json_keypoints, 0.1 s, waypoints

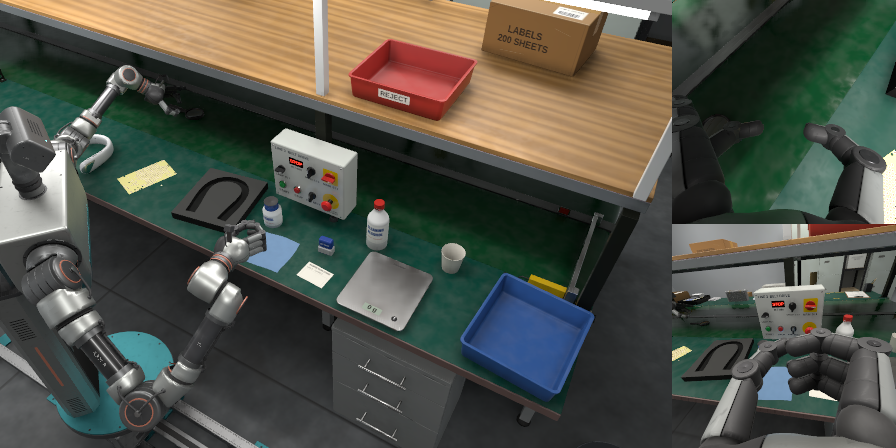R 572 -217 319, 65 76 -7, 76 -65 -1, 0, tips 0 0 145, 23 11 108, 0 11 108, -23 11 108. L 488 731 156, 72 -12 -68, -27 -95 -12, 42, tips 0 30 129, 23 -100 131, 0 -29 130, -23 -100 131. Base. Camera 433 -1282 1339, 24 67 -70, 94 -35 -1
{"right": {"points": [493.9, -307.3, 327.0, 564.4, -210.1, 318.6, 579.6, -223.2, 318.5], "thumb": [0.0, 0.0, 145.3], "index": [23.0, 11.1, 108.3], "middle": [0.0, 11.0, 108.3], "ring": [-23.0, 11.1, 108.3]}, "left": {"points": [401.7, 745.4, 237.5, 479.7, 701.5, 151.9, 496.5, 760.3, 159.2], "thumb": [0.0, 30.2, 129.2], "index": [23.0, -100.3, 131.2], "middle": [0.0, -29.1, 130.5], "ring": [-23.0, -100.3, 131.2]}, "base": [0.0, 0.0, 0.000]}

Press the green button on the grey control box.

{"right": {"points": [494.0, -307.4, 327.5, 564.6, -210.2, 319.2, 579.8, -223.3, 319.1], "thumb": [0.0, 0.3, 145.2], "index": [23.0, 11.0, 109.2], "middle": [0.0, 11.8, 108.4], "ring": [-23.0, 11.0, 109.2]}, "left": {"points": [400.6, 744.6, 238.2, 479.2, 700.9, 152.8, 496.0, 760.3, 160.7], "thumb": [0.0, 30.1, 129.3], "index": [23.0, -103.4, 128.2], "middle": [0.0, -29.4, 130.2], "ring": [-23.0, -103.4, 128.2]}, "base": [-39.9, 48.8, -0.197]}
